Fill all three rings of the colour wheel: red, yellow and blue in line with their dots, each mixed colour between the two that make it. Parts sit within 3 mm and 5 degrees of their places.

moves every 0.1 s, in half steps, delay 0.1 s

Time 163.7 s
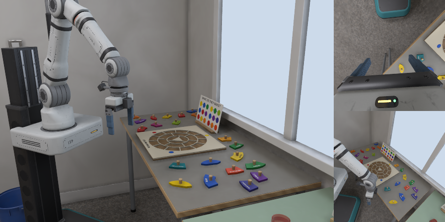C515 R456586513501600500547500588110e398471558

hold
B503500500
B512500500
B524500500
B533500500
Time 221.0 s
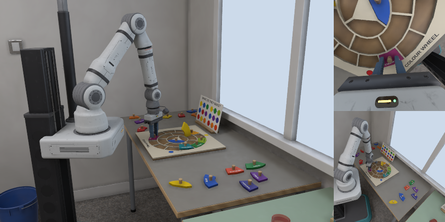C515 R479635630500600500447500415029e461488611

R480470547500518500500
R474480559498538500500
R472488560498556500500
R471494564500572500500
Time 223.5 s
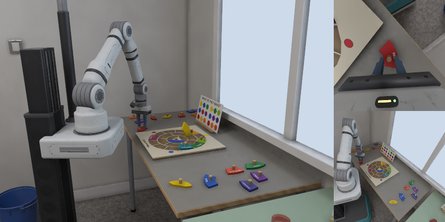C515 R458637675500600500408500539029e442496635

R500510500
hold
hold
R500498498500500500470
hold
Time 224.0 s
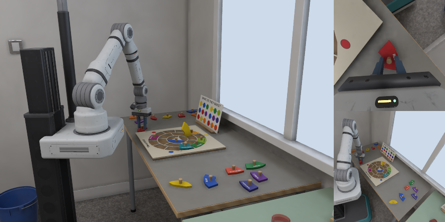C515 R458639675500600500408500539029e442498636

hold
hold
hold
hold
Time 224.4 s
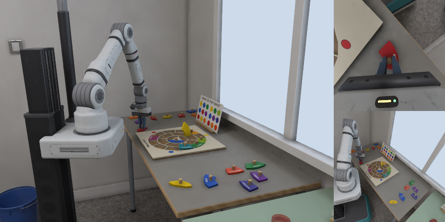C515 R458639675500600500408500539013e443498636

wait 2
R500482500
R505462495
R522444475500502500500
R544440455500506500500
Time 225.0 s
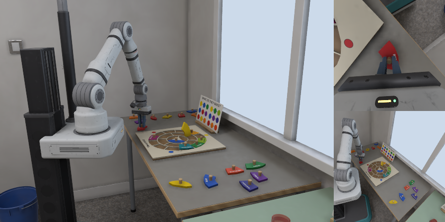C515 R459635674500600500408500539013e442495634

R568456432500516500500
R583478416500528500500
R588492407500544500500
R588498407498552500500
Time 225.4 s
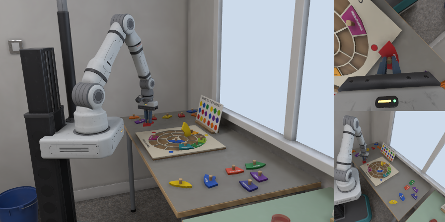C515 R472626661500600500413500550013e448488622

R586506409498550500500
R583512414498540500500
R564522433500524500500
R542530454500512498500
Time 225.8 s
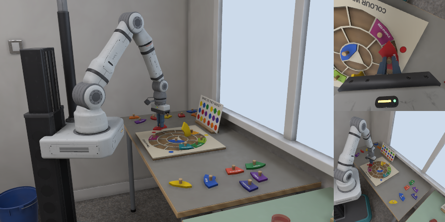C515 R490627642499600500435499576013e459487611

R522530477498504498500
R510524491
R502518498
R500512500
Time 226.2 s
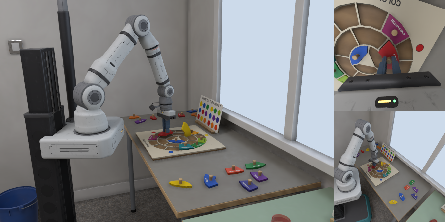C515 R496633636500600500439500579013e466491610

hold
hold
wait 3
R500502500
R498504500
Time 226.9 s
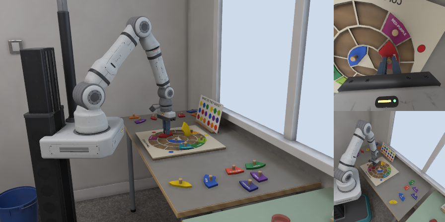C515 R496635636500600500439500579013e467492611

R498506500
R500506500
R500508500
R500508500
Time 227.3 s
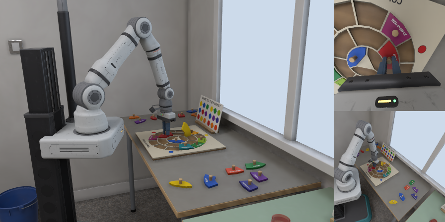C515 R496636636500600500439500579013e468493612

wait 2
R500500500
hold
R500500500500500500517
hold
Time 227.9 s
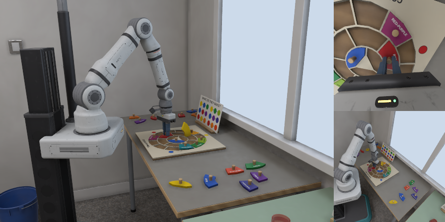C515 R496637636500600500439500579013e468494612

hold
hold
hold
hold
R497482504
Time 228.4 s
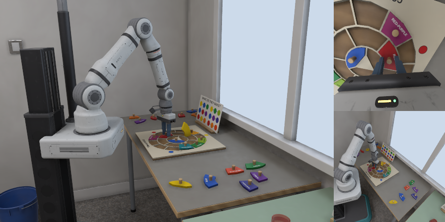C515 R496637636500600500439500579030e468494612

R494466511
R479460539500496500500
R462466569500492500500
R450478595500486500500
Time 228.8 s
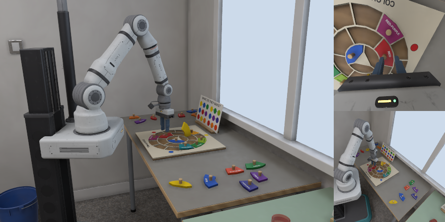C515 R492630644500600500437500578030e461490613

R442490604500480500500
R439500610500472500500
R439502612500468502500
R439500612502466502500
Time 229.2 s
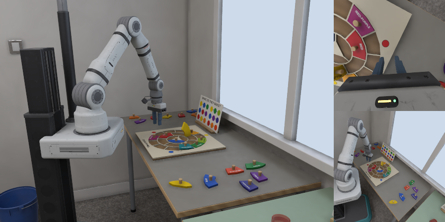C515 R481629664501600499425501567030e454491622

R439500610502466500500
R439500610502468500500
R439500610500468500500
R439500610500468500500
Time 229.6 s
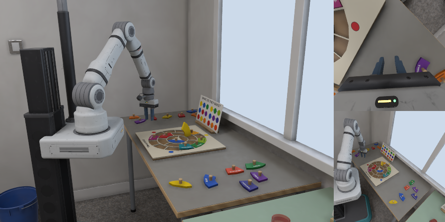C515 R468628687500600500412500547030e445497634

R442500608502470500500
R447502599502474502500
R454504584502482502500
R466506561500490500500
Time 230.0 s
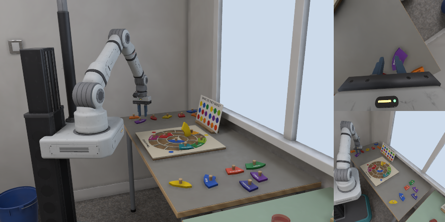C515 R455629709500600499404500528030e437505644

R477504541
R488504524
R494506513502500500500
R497504506
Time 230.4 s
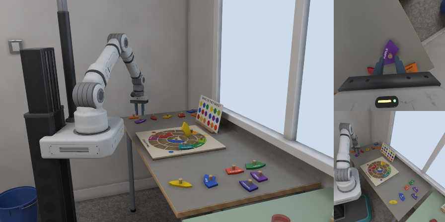C515 R451630717500600499403500525030e434511649

hold
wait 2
R500510500
R498520502
R498532502
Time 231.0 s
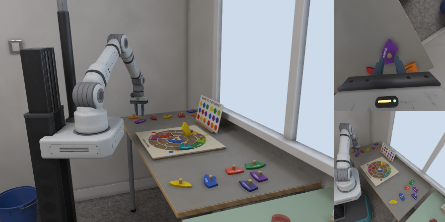C515 R451631717500600500403500525030e434512650

R498534502
R500530500
R500520500
R500508500
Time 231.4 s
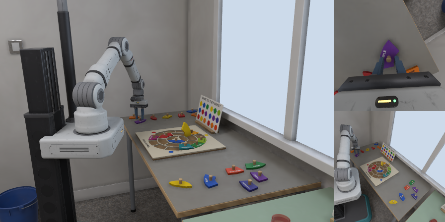C515 R450638718500600500403500525030e434516652

hold
R500500500500500500470
hold
hold
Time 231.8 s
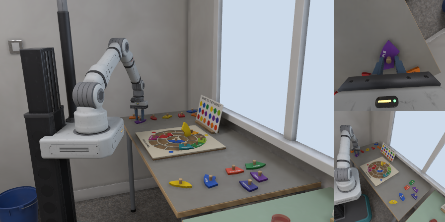C515 R450639718500600500403500525028e435517652

hold
hold
hold
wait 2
R500482498
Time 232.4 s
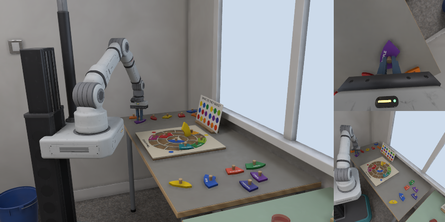C515 R450639718500600500403500525013e435517652

R501464492
R511446469500502500500
R523442445500506500500
R535454421500522500500
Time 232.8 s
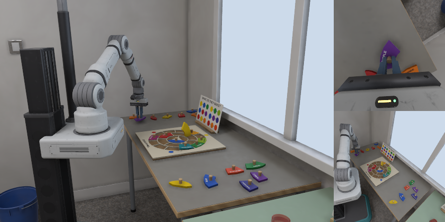C515 R451632715500600500403500525012e435511649

R540476403500538500500
R541490395498558500500
R542496393498574500500
R544498394498582500500
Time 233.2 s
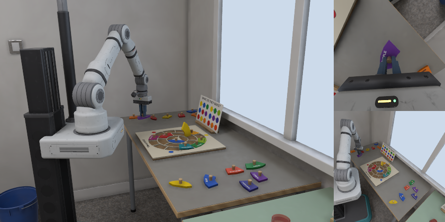C515 R459626696500600500413500550012e439498638

R544500394500584500500
R542498393500584500500
R542498393498584500500
R544500394498584500500
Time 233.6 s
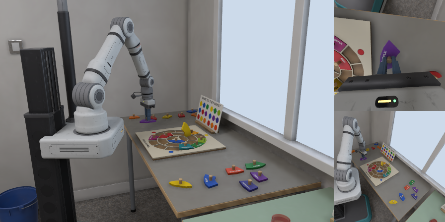C515 R469626673500600501458499591012e445491627

R543500396498584500500
R543498396498584498500
R542498393498584498500
R542500393498584500500
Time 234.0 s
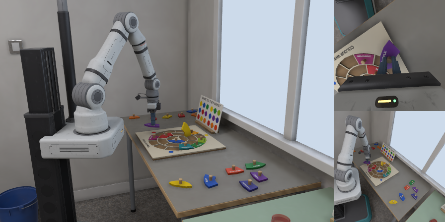C515 R478626651500600500519500598012e452486616

R543500396500580500500
R543506398500566500500
R539512401498550500500
R531522422498530500500
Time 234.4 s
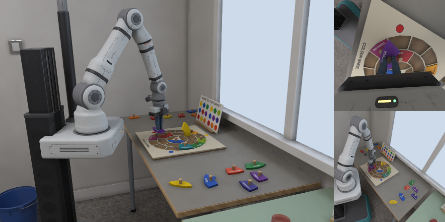C515 R487626629499600501569500573012e459483604

R521530447498514500500
R510530473
R506524491
R502516498
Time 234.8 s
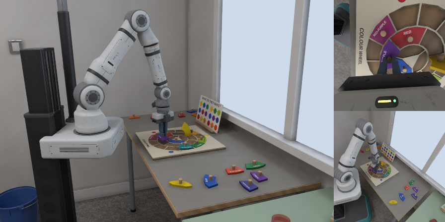C515 R492632616499600500579501562012e467486600

R500510500
hold
hold
R500500500
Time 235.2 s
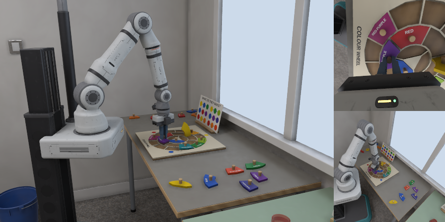C515 R493635616500600500578501562012e469488601

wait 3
R500502500
R500506500
R500508500
R500506500
R500506500
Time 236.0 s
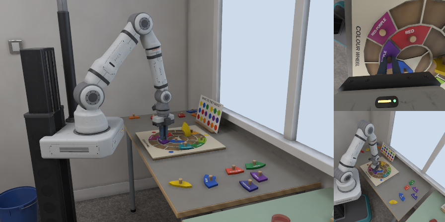C515 R493636616500600500578501562012e469489601

R500508500
hold
hold
R500500500500500498517
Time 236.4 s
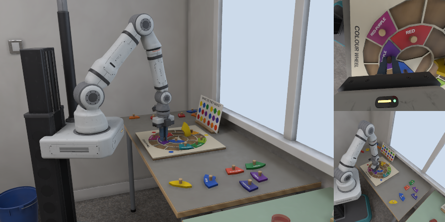C515 R493637616500600500578501562013e470490602

hold
R500500500500500500500
hold
R500500500
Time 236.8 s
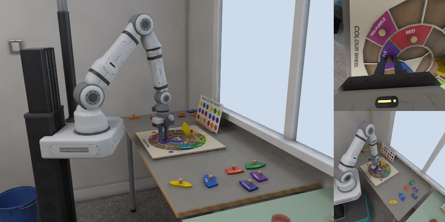C515 R493637616500600500578500562028e470490602

hold
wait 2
R501482496
R502466486
R506460452
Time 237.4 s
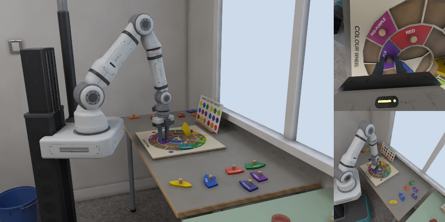C515 R493636616500600500578500562030e470489601

R514466417500496500500
R518478389500492500500
R520490376500490500500
R519498371500488500500
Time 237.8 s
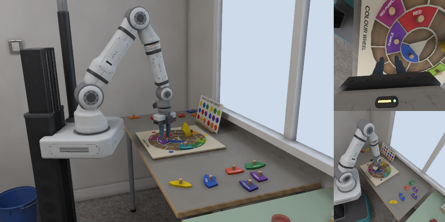C515 R495629600500600500577500564030e467483589

R521500370500486500500
R519500369500486500500
R519500369498486500500
R521500370498486500500
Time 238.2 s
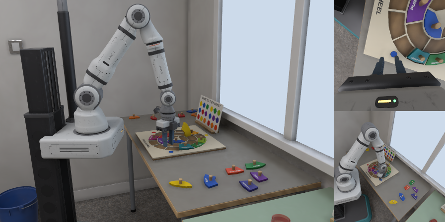C515 R500628573500600501570499571030e471482570

R521500370498484500500
R522500368498484500500
R521500370498486500500
R519502369500486500500
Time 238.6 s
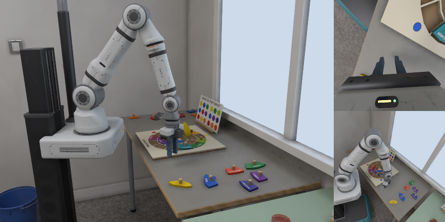C515 R505628546500600500562499578030e471484553

R521502372500486500500
R520502380498488500500
R517504393498492500500
R513506421498494502500
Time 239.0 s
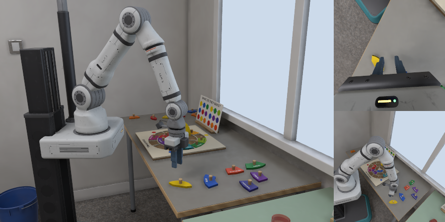C515 R509628519500600501554499584030e471488537

R509506447
R505506470
R503508484
hold
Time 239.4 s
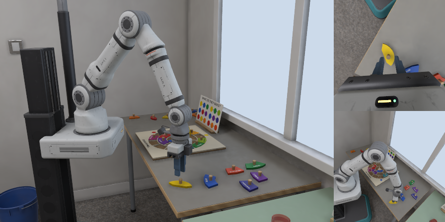C515 R511630507500600500552500585030e471491530

R500502498
hold
hold
hold
R500510500
